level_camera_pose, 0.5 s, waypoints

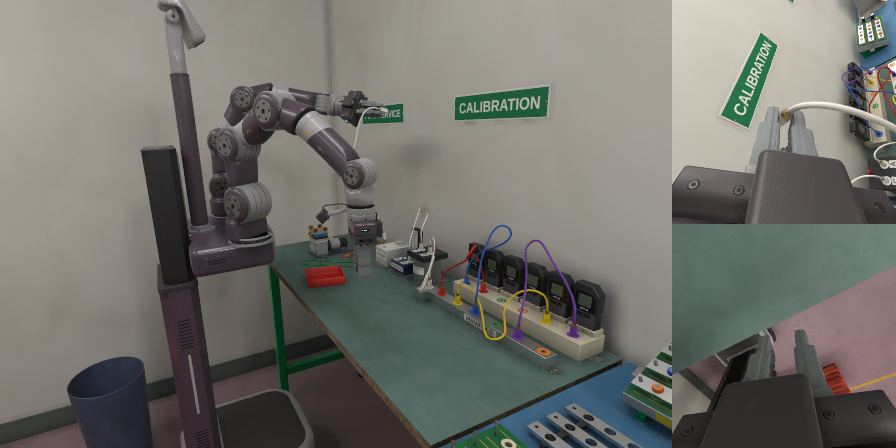R 48 334 857, 0 100 0, 12 0 -99, 23. L 138 -33 1269, 79 15 -60, -38 88 -28, 13. Base. Camera 533, -1 25 97, 100 5 0
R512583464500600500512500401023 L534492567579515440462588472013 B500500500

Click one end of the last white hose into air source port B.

L541500533574518435451580466000
